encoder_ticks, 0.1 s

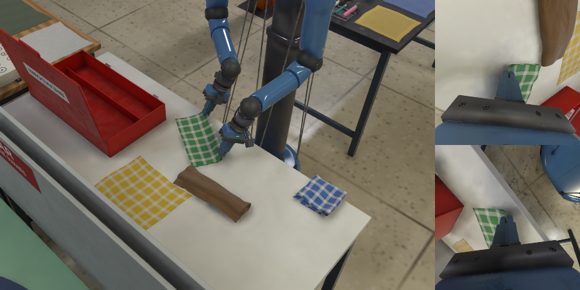R joints -53 -14 100 -26 -84 -4, 323 -55 34, 37 -22 -90, -77 47 -43, 2. L joints -5 -11 98 12 -65 -120, 447 143 35, 37 -23 -90, 77 -48 43, 2. Torso joints 828. Base. Camera 1357 899 1305, -53 -45 -72, -67 74 3
1449,1891,3190,1757,1089,2005,2,1996,1928,3160,2190,1313,678,2,828,0,0,2048

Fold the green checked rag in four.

1419,1894,3165,1755,1097,2042,0,2010,1911,3154,2198,1333,656,0,828,0,0,2048
